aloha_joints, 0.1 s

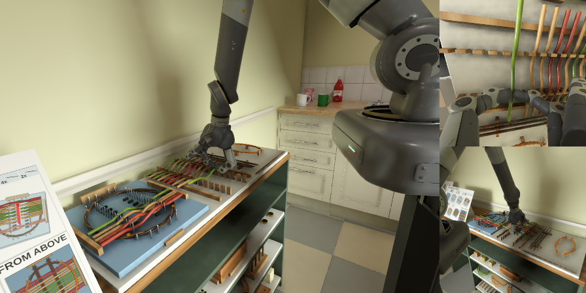R joints 14 38 -15 123 33 11 -39, 496 -241 55, 16 -14 -98, 90 -38 21, 1, tips 0 -13 158, 30 117 164, 0 11 160, -30 111 168. Torso joints 841. Base. Camera 309 518 390, 20 -93 -31, -98 -20 -4
[0.239, 0.669, -0.264, 2.139, 0.580, 0.195, -0.688, 0.01, 0.000, -0.013, 0.158, 0.030, 0.117, 0.164, 0.000, 0.011, 0.160, -0.030, 0.111, 0.168, 0.841, 0.000, 0.000, 0.000]

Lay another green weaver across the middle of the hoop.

[0.193, 0.614, -0.313, 2.151, 0.527, 0.255, -0.694, 0.00, 0.000, -0.009, 0.156, 0.030, 0.113, 0.167, 0.000, 0.005, 0.157, -0.030, 0.113, 0.166, 0.841, 0.000, 0.000, 0.000]
